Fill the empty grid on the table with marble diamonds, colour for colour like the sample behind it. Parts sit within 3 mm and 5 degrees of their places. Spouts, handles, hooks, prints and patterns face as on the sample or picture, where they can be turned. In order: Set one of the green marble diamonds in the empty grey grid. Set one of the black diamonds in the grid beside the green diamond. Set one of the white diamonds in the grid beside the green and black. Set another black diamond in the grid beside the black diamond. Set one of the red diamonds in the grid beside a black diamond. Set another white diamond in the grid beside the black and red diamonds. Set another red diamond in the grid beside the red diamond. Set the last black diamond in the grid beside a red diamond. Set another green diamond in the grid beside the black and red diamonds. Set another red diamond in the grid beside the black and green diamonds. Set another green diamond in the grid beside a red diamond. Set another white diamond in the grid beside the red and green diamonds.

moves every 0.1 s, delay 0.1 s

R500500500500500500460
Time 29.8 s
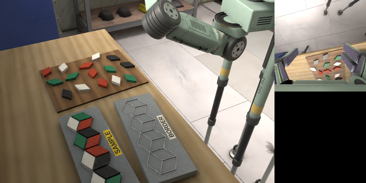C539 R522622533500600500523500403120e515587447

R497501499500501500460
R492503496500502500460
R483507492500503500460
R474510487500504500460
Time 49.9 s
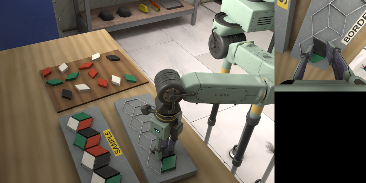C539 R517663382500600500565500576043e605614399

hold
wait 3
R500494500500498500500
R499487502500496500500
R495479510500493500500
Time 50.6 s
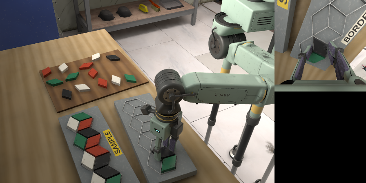C539 R517663382500600500564500577049e605614399

R490475521500490500500
R484478534500488500500
R479485543500488500500
R476491550501487500500
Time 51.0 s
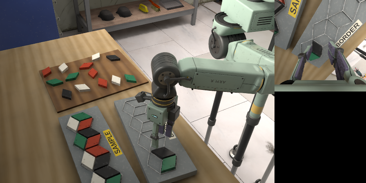C539 R513654390500600500553500585049e602608399

R476495551501487500500
R475498553500487500500
R475500553500488500500
R475500553501488500500
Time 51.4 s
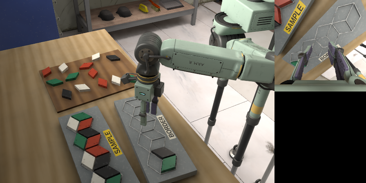C539 R503651411500600499537500593049e592602400

R475500553501487500500
R475500553500487501500
R474500554500487501500e457502504
R475500552501487500500e455506505
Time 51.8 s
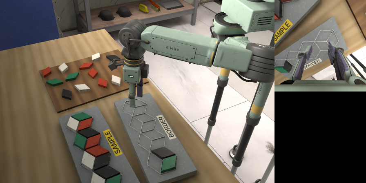C539 R492651433500600499520501598049e577596402

R475501552501487500500e454499511
R475500553500487500500e454498514
R474499554500487501500e451505516
R474500553501487501500e453502520
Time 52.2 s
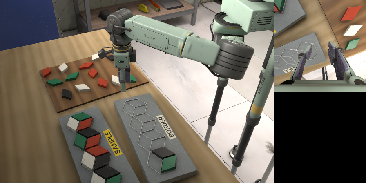C539 R482651454501600499501501600049e558596406

R475500552501487500500e456495525
R476499552500488500500e455501526
R475500553500488501500e453507529
R475501552500487501500e458505531
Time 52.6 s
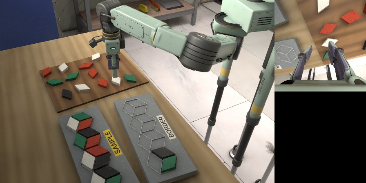C539 R471651476501600500483500599049e538597416

R475500552500487501500
R475500552500487501500
R476500552501488501500
R475501552501488500500
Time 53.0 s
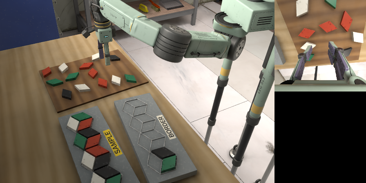C539 R461651498500600499465501594049e521597431

R475503551500487500500
R476507550500487501500
R478511545500488502500
R482517536501489501500
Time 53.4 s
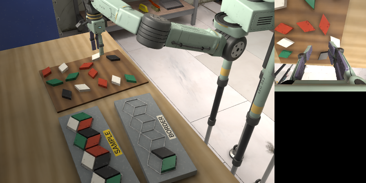C539 R451653519501600499449501586049e508597450

R487521527501490501500
R492519514500492501500
R496514506500495501500
R499507500
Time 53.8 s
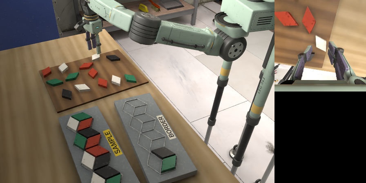C539 R445660531500600500437500578049e503601461

R500503499
hold
hold
R500504500
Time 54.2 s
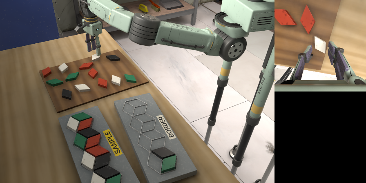C539 R445662531500600500436500577049e502602461

R500509500
R500512500
R500512500
R500509500
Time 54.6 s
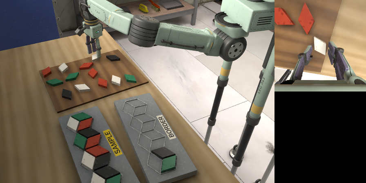C539 R445666531500600500436500577049e502603461

R500506500
hold
R500501500
R500500500500500500460
R500500500500500500460
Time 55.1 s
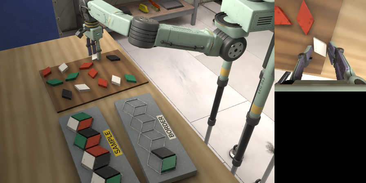C539 R445668531500600500436500577049e502604461

R500500500500500500460
R500500500500500500460
R500500500500500500462
hold
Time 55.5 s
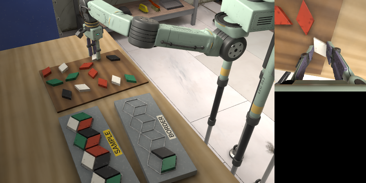C539 R445668531500600500436500577038e502604461

hold
hold
hold
hold
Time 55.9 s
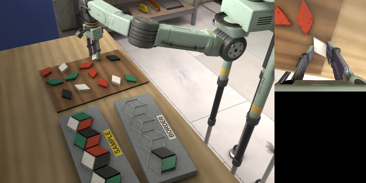C539 R445668531500600500436500577037e502604461

R500495500
R500489499
R501478496500503500500
R504472490500506500500
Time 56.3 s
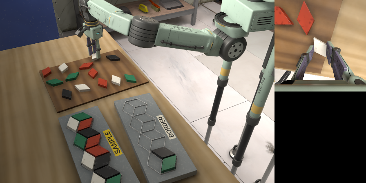C539 R445666531500600500436500577037e502603461

R508470479501511500500
R513474468501516500500
R516482460501518500500
R518489457501519500500
